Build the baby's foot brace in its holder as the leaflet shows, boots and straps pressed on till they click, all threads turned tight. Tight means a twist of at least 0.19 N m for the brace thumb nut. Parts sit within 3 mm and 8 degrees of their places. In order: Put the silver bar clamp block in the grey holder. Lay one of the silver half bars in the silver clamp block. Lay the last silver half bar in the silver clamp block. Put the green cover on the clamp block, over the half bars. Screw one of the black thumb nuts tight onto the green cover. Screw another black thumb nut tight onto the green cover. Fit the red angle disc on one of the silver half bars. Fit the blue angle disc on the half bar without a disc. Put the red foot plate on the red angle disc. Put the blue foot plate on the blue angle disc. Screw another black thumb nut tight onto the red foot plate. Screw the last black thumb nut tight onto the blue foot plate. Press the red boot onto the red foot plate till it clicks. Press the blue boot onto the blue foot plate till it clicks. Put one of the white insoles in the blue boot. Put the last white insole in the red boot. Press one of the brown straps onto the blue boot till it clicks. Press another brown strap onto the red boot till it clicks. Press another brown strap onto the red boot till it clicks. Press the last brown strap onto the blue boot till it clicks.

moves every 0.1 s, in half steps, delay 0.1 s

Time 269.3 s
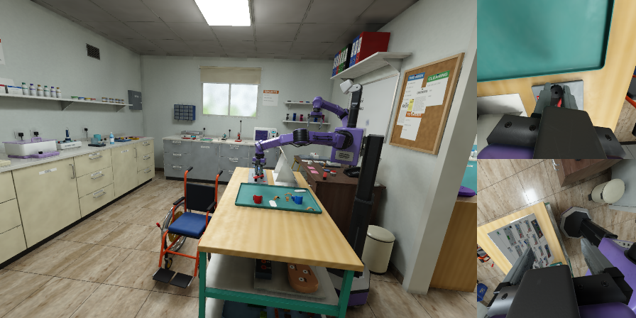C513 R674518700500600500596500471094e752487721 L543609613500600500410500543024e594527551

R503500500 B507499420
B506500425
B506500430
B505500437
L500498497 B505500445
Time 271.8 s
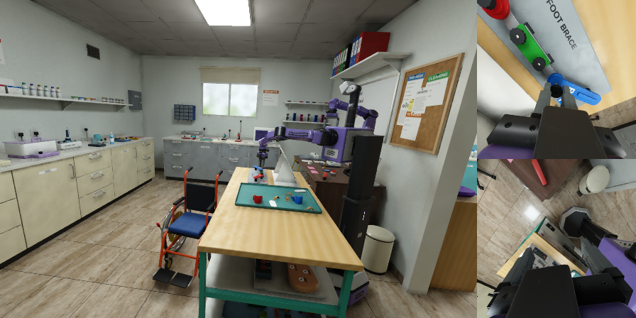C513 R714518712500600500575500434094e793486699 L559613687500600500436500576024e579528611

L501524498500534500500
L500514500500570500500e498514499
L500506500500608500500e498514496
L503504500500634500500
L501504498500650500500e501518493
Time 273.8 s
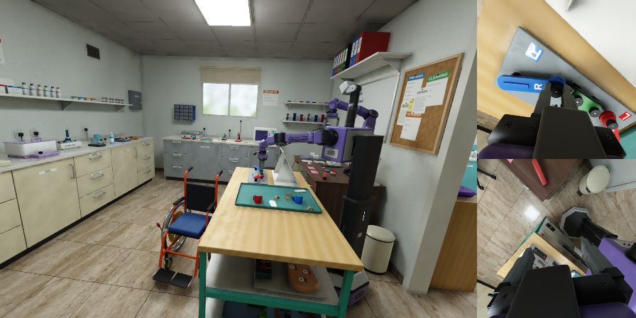C513 R714518712500600500575500434094e794486699 L559616687500600500525500403024e578538609

L498504499502660501500
L498502499502660501500
L498502499502660501500e500512497
L498502499502660501500
L500502500500660500500e502514494
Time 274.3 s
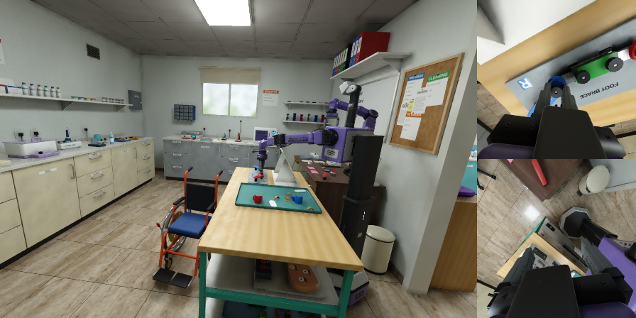C513 R714518712500600500575500433094e793487699 L559616687500600500426500433024e579540608

L500502500500652500500
L500502500500612500500
hold
hold
L500502500500508500500
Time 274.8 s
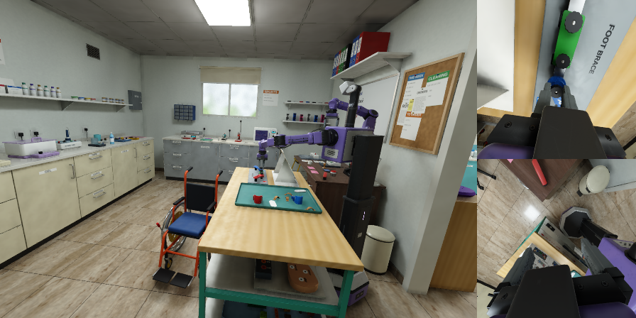C513 R714518712500600500575500434094e793486699 L559616687500600500400500506024e579542608

hold
hold
hold
L500502500500466500510
L500502500500430500500e501502496
L500502500500390500500
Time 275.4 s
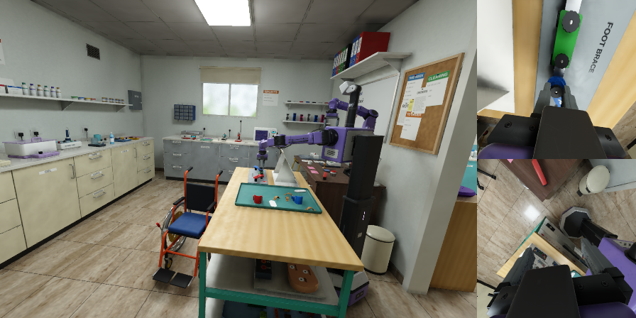C513 R714518712500600500575500434094e794486699 L559617687500600500400500501034e579542608

L500500500500366500500
L500498500500352500500
L500498500500346500500e499490504
L500498500500344500500
L500500500501344498500
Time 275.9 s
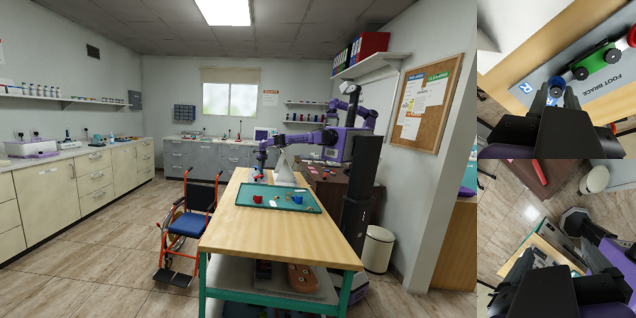C513 R714518712500600500575500434094e794486699 L559617687500600500430500428034e579540608

L500500500500344500500e500492500
L500500500500344500500
L501498498500342500500
L500498500500342500500e499490504
L501498498500342500500
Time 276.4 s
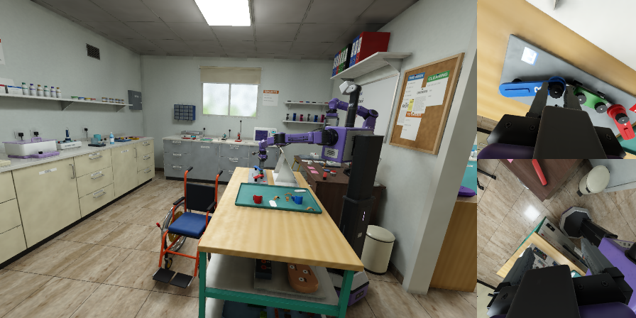C513 R714518712500600500575500434094e794486699 L559617687500600500539500408034e578538609

L500500500501344498500
L500500500501344498500e500490500
L500500500501344498500
L500500500498342499500
L500498500498342499500e501488508
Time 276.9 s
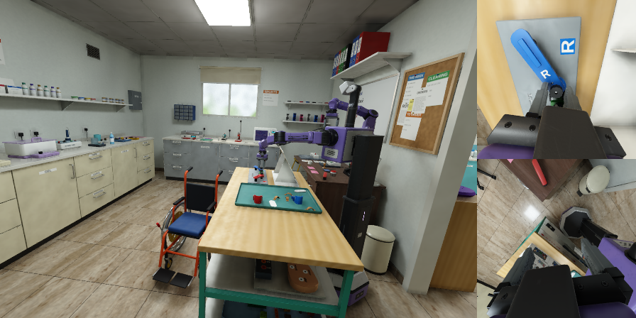C513 R714518712500600500575500434094e794486699 L559617687500600501600500490034e578536609

L500498500500342500500
L501500498501344498500
L500498500501344498500e500490500
L501500498501344498500
L500498500500342500500
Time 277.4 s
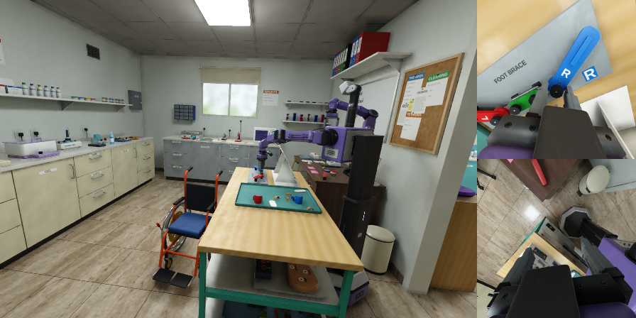C513 R714518712500600500575500434094e794486699 L559616687500600500565500576034e578533610

L500500500500342500500e500486506
L500498500500342500500
L500500500501342498500e500488506
L500498500501344498500
L501500498501352498500e500488506
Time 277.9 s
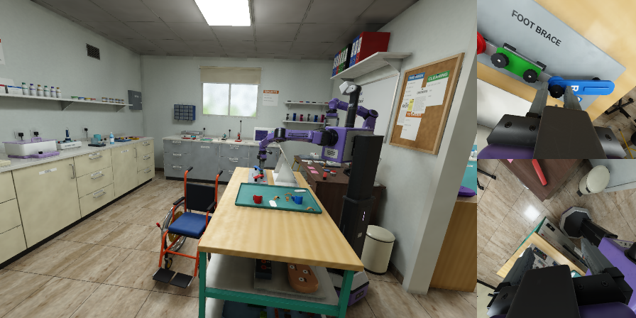C513 R714518712500600500575500433094e793487699 L559616687500600500464500593034e579531611

L500500500500390500500
hold
L500500500500474500500
hold
hold
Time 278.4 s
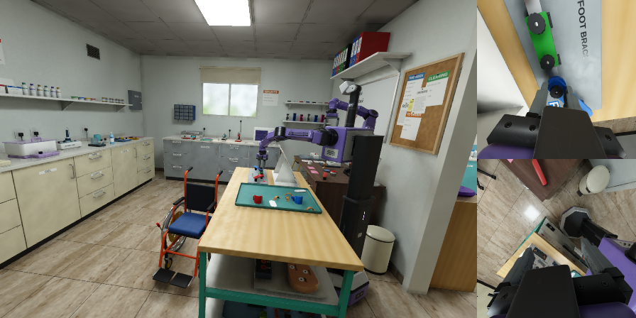C513 R714518712500600500575500434094e794486699 L559616687500600500413500549034e579529612

hold
L500498500500534500467
L502498501500570500500
L500500500500608500500e498512493
L503500500500632500500
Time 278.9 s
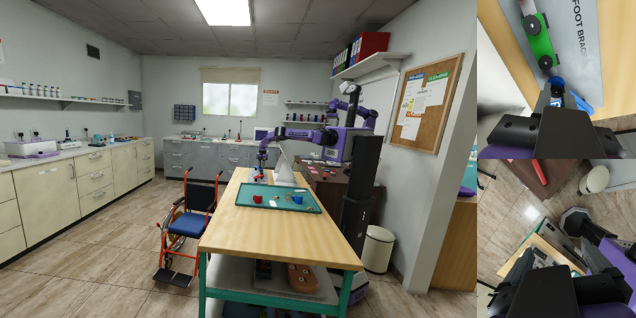C513 R714518712500600500575500434094e794486699 L559616687500600500420500559024e579529612

L501500498500648500500e497518492
L501500498500654500500
Re500502500 L501500498500656500500e498520493
L501500498500656500500
L501500498500656500500
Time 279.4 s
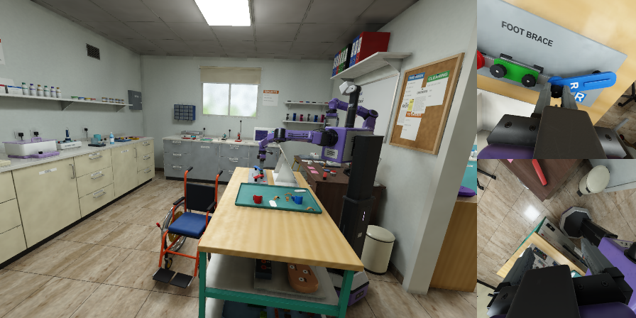C513 R714518713500600500575500433094e793487699 L559616687500600500513500599024e578532611

L501500498500658500500e501514490
L501500498500658500500
L501500498500658500500
L501500498500656500500e500516494
L501500498501656498500
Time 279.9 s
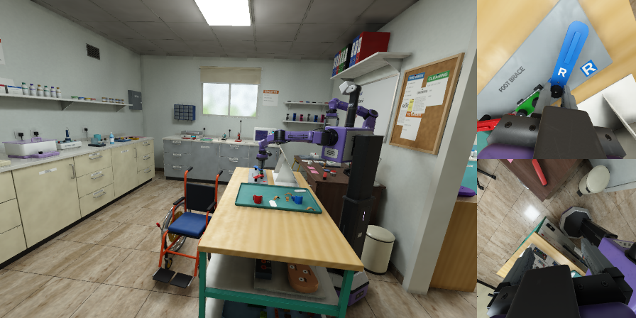C513 R714518713500600500575500434094e794486699 L559616687500600500589500545024e578534610

L500500497500656500500
L500500497500656500500e501514490
L500500497500656500500
L500500497500656500500
L500500497500658500500e500514497
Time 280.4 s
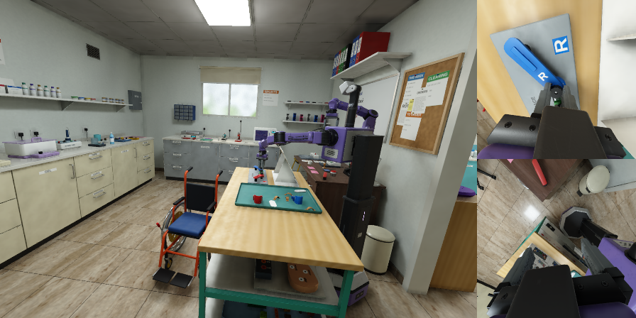C513 R714518713500600500575500433094e794486699 L559616687500600500583500444024e578537609

L500500497500658500500
L500500497500658500500
L500500497500656500500e501514493
L498500499502656501500
L498500499502656501500
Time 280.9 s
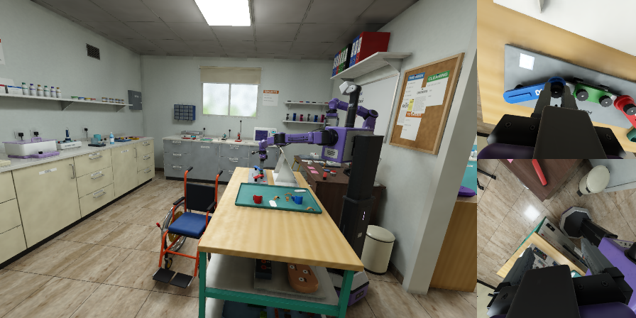C513 R714518713500600500575500433094e793487699 L559616687500600500491500400024e579539608

L498500499500656500500
L500500500500656500500e501512498
L500500500500658500500
L500500500501650498500
L500500500501610498500
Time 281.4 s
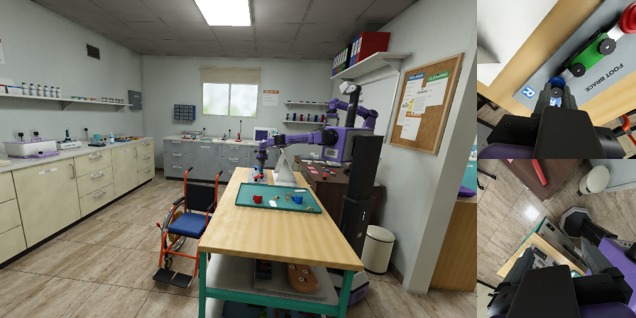C513 R714518712500600500575500434094e794487699 L559616687500600500409499459024e579541608

L500500500501564498500
hold
hold
hold
hold
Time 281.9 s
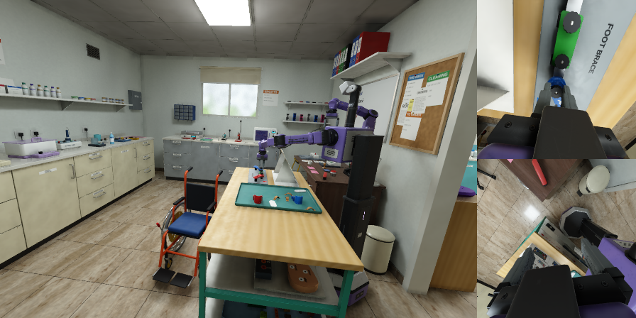C513 R714518712500600500575500434094e794487699 L559616687500600500400500507024e579542608

L501500498500466500510e500502497
L501500498500430500500
L500500500500392500500
L500498500500368500500e500496500
L502498501500352500500
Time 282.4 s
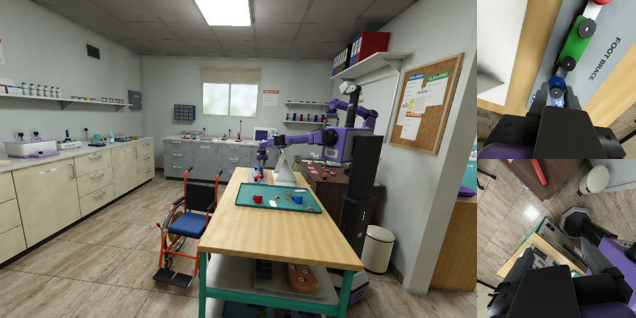C513 R714518712500600500575500433094e793487699 L559617687500600500402500479034e579541608

L500500500500346500500
L500500500500344500500e499492504
L500500500500344500500
L500500500501344498500
L500498500500342500500e500492500
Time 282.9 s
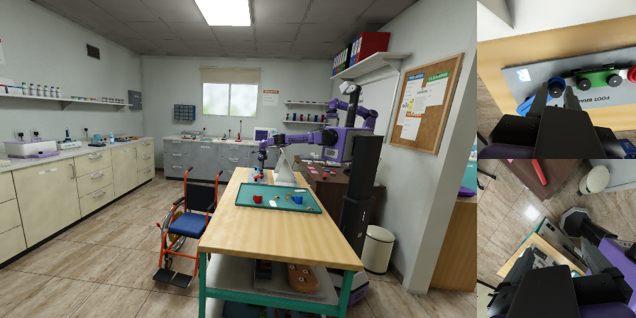C513 R714518712500600500575500433094e794487699 L559617687500600500478500403034e579539608

L500498500500342500500
L500500500500342500500
L500500500500344500500
L500500500500344500500e500490500
L502498501501344498500
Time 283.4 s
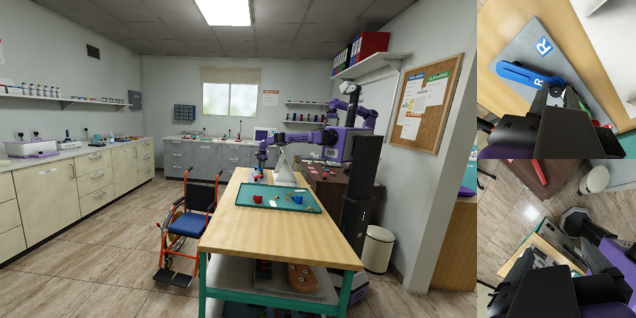C513 R714518712500600500575500434094e794486699 L559616687500600500575500434034e578537609

L500500500501344498500
L500500500501344498500
L501500498498344499500e500492506
L501500498498342499500
L500498500498342499500
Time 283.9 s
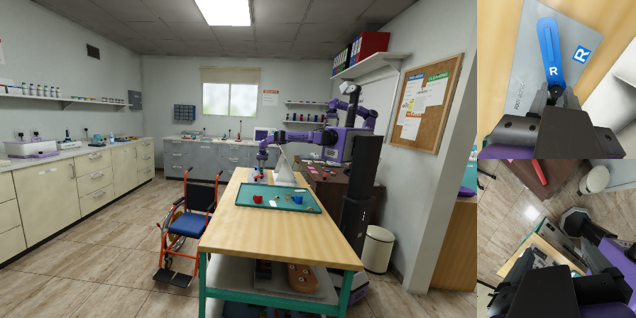C513 R714518712500600500575500433094e793487699 L559617687500600501597500523034e578535609

L500498500500342500500
L500500500500344500500e502490501
L500500500501344498500
L500500500501344498500
L500500500500344500500
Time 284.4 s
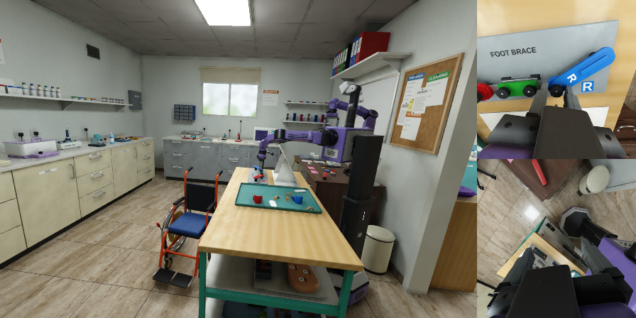C513 R714518712500600500575500434094e793487699 L559616687500600500527500596034e578533610

L500500500500344500500e500486506
L500500500500342500500
L500500500500350500500
L500498500500390500500
hold
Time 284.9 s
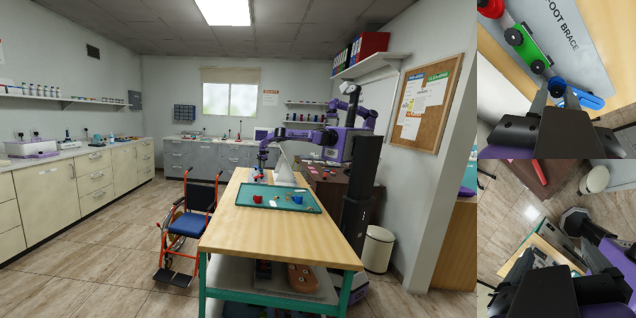C513 R714518712500600500575500434094e793487699 L559617687500600500429500570034e579530612

L500498500500474500500
hold
hold
hold
hold
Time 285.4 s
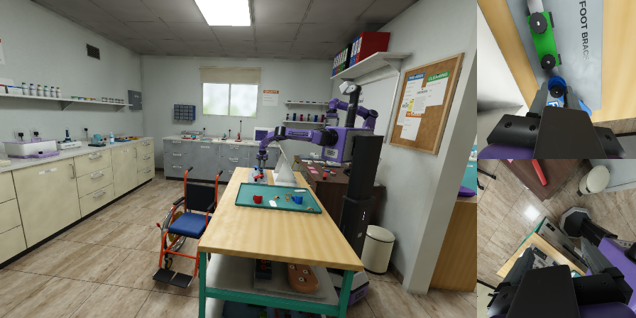C513 R714518712500600500575500433094e793487699 L559616687500600500412500548034e579528612

L500500500500534500467e498510496
L500500500500570500500
L501500498500610500500
L501502498500634500500e497516492
L501502498500648500500
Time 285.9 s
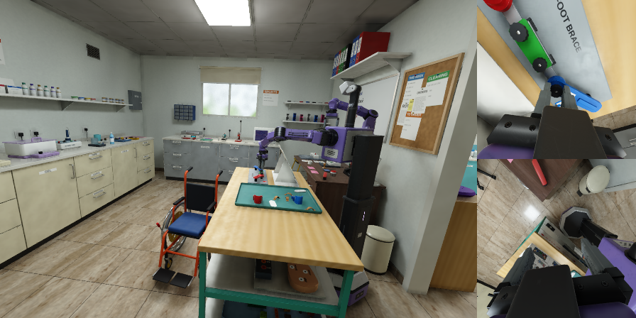C513 R714518712500600500575500433094e794487699 L559616687500600500436500577024e579529612

L501502498500654500500
Re500498500 L501502498500656500500e499518492
L501502498500656500500
L501502498500656500500
L501502498500656500500e499520492
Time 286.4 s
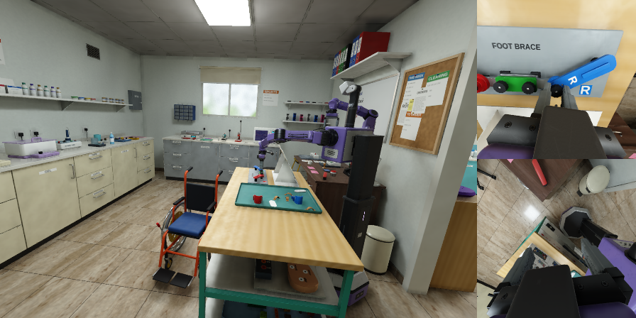C513 R714518712500600500575500433094e793487699 L559616687500600500534500594024e578532611

L501502498501656498500
L501502498501656498500
L501502498501658498500
L501502498500658500500e500514497
L501500498500658500500
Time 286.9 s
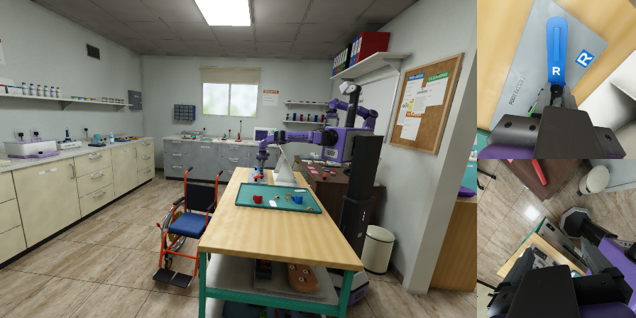C513 R714518712500600500575500433094e793487699 L559616687500600500600500505024e578535609

L501500498500656500500
L501502498500656500500e500516497
L501502498500656500500
L501500498500656500500
L501500498500658500500e501514493
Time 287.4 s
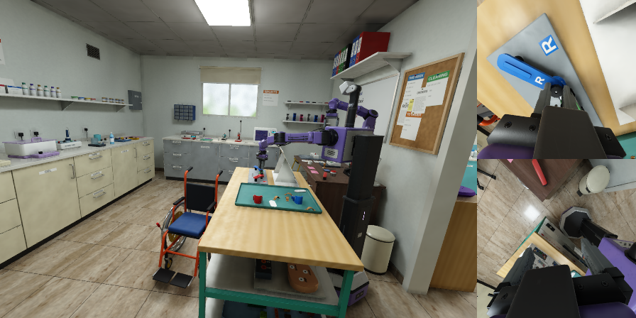C513 R714518712500600500575500433094e794487699 L559616687500600500561500421024e578538609

L501502498500658500500
L501502498500658500500
L501500498500656500500e501514496
L501500498500656500500
L501502498500656500500
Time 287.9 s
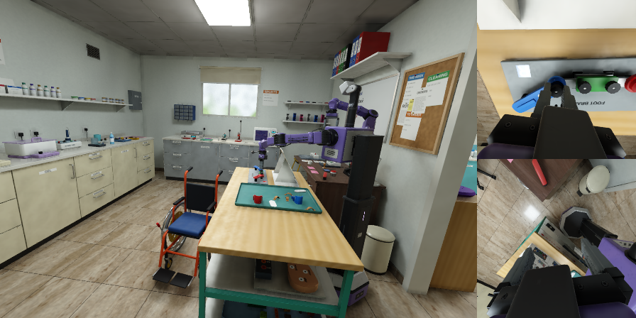C513 R714518712500600500575500434094e794486699 L559616687500600500460500408024e579540608

L501502498500656500500
L501500498500658500500e501512496
L501500498500650500500
L501500498501610498500
L501500498501564498500
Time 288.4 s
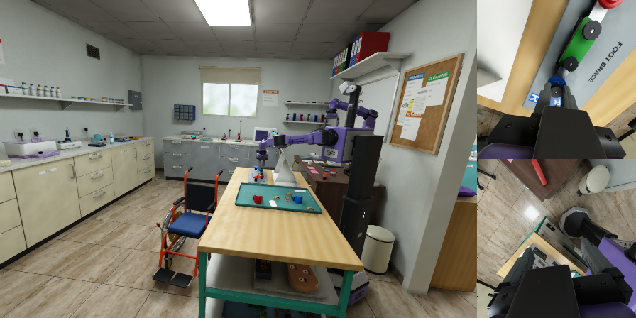C513 R714518713500600500575500433094e793487699 L559616687499600500401499489024e579542608

hold
hold
hold
hold
L501500498500466500510
